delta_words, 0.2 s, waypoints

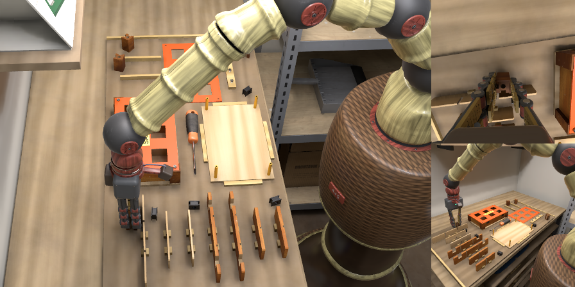R -128 1150 776, 0 100 0, 0 0 100, 25. Base. Camera 1208, 4 75 66, 100 -5 0

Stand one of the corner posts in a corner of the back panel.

R up 17 close 11 B500500500
